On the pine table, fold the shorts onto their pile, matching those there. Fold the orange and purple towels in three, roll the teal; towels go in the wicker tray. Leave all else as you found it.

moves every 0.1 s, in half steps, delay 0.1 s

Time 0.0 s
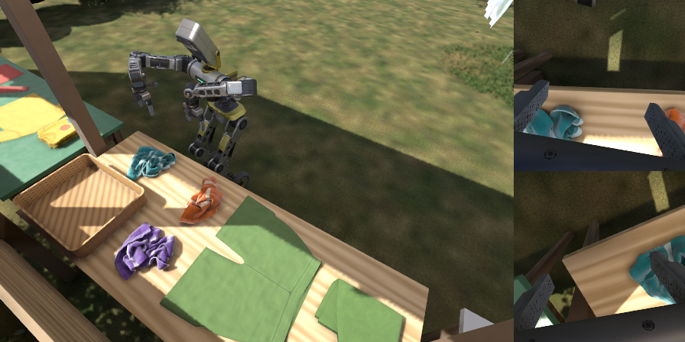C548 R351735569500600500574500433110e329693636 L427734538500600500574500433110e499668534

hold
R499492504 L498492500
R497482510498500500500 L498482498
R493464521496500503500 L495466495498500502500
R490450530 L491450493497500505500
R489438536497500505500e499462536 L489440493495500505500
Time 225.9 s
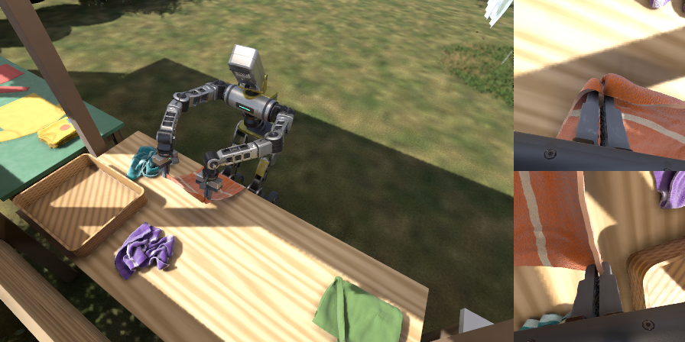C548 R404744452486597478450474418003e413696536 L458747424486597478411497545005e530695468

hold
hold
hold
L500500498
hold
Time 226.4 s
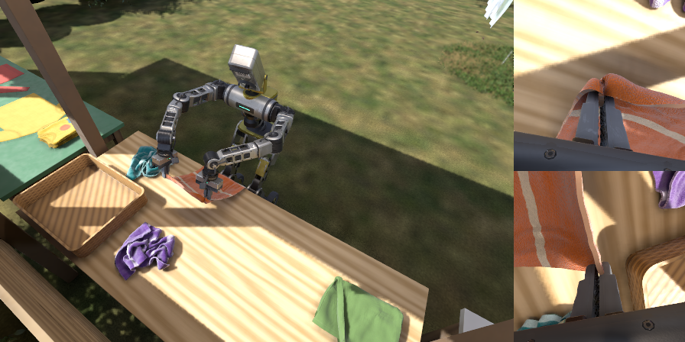C548 R404744452486596478450474418003e413696536 L458747424486597478411497545005e530695468

L498500498
hold
hold
hold
hold
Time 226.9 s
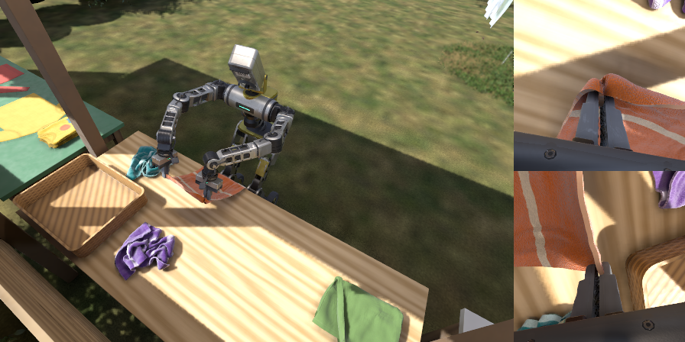C548 R404744452486596478450474418003e413696536 L457747423486597478411497545005e529696468

hold
hold
hold
R495500495498500502500 L497498492496500501500
R490498485494500503500 L492496485492500503500
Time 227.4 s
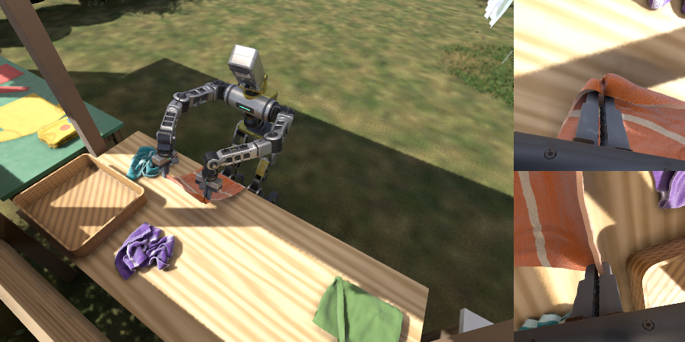C548 R404744452486596478450474418003e413696536 L457747423486596478411497545005e529696468

R484496474489500506500 L484496474489500508500
R481494464483500510500 L479494467483500510500
R478492459482500513500 L476492459481500511500e493496505
R474492457480500513500 L474492457479500511500
R474492459479500511500 L474492459479500511500
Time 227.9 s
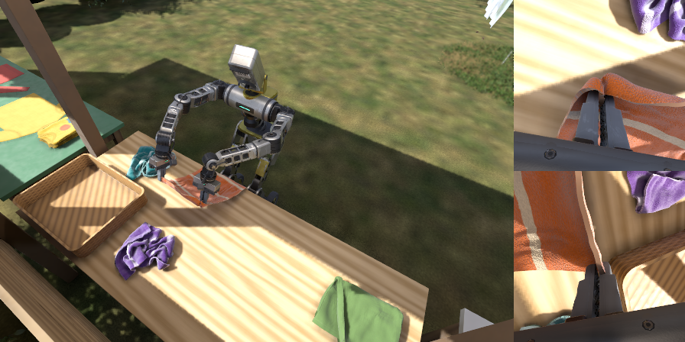C548 R399743445480592467452462421003e415697535 L453746416480592467411496545005e528696469

R477494463481500511500 L477494463481500511500
R482494470485500510500 L484494470485500510500
R487496480489500508500 L489496479491502507500
R494496489 L493496491494502503500
hold
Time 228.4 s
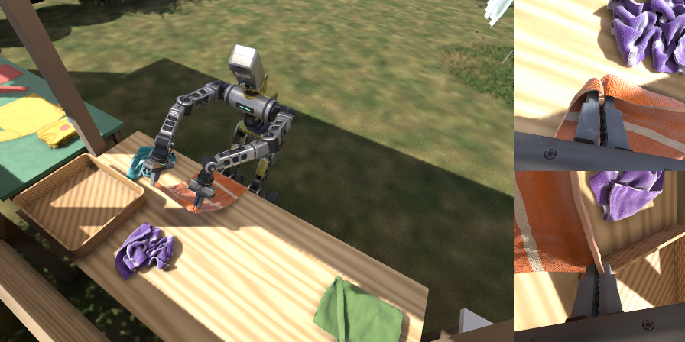C548 R394741436472584454456446428003e417699533 L448744407472584454411495546005e525697469

hold
L502500500
hold
hold
hold
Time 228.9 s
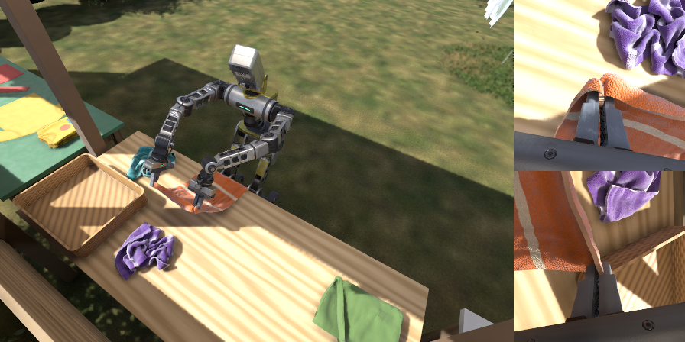C548 R394741436472584454456446428003e417699533 L448744407471584454411495546005e525697469

hold
hold
hold
hold
hold
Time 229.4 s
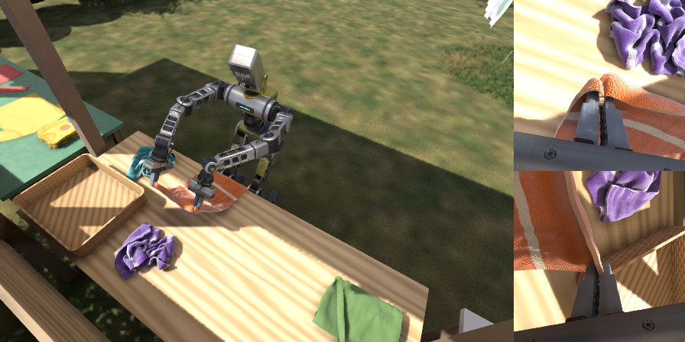C548 R394741436472584454456446428003e417699533 L448744407471584454411495546005e525697469

hold
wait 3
R499500496498500500500 L501500496
R499502490496500503500 L505500491498500500500
R498502484494500503500 L511502488
R497502480493500505500 L516502484496500503500
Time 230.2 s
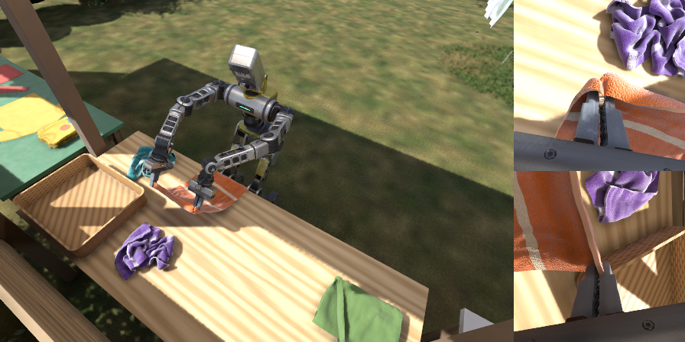C548 R394741435471583453457444429003e419700532 L448744406471584453411495546005e526698469

R497502476491500505500 L517502479
R496504474491500505500 L517502479496500503500
R494504475491500505500 L517502479
R495502476493500507500 L518500481496498501500
R494500483495502505500 L516500484
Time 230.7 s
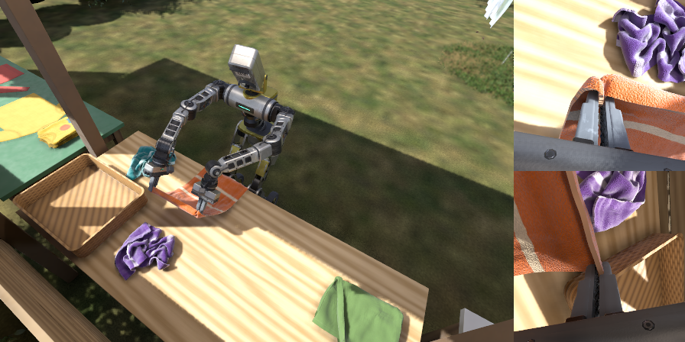C548 R394742428468578446459437434003e426703528 L452744401469582451412495547005e529699468

R493500491495502505500 L514500486498498500500
R492500497
hold
L507502495500498500500
L507502495
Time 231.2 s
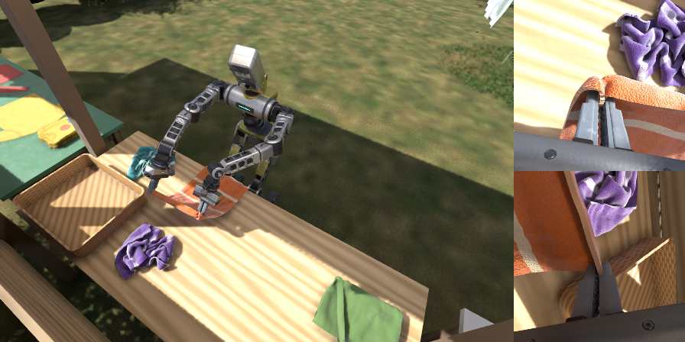C548 R394742426466576444461435435003e427704527 L453744400469581450412495547005e530699467

hold
hold
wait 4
R497500506502502500500 L508502499502498498500
R502504512506502497500 L511506505505498495500
R509510521509500495500 L516510510509498495500
